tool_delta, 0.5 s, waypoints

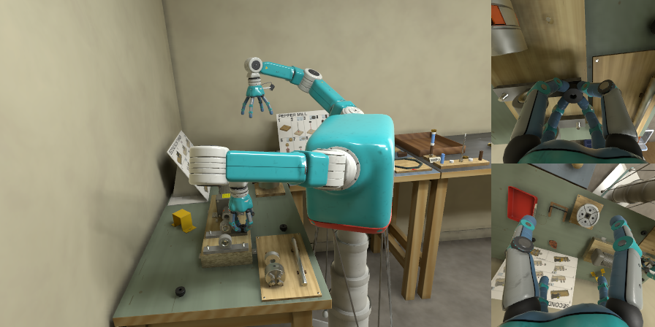R 30 262 1445, 0 100 0, -41 0 -91, 126, tips 0 -73 123, 72 0 123, 0 72 123, -72 0 123. L -58 567 938, 0 100 0, 77 0 64, 20, tips 0 17 122, 17 0 122, 0 -17 122, -17 0 122. Base. Camera 634, -3 33 94, 100 8 0

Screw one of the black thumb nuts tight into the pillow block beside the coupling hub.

R500500500m500500500r500500500 L500500499500500501508t500505501i504500501m500496501r496500501 B500500500
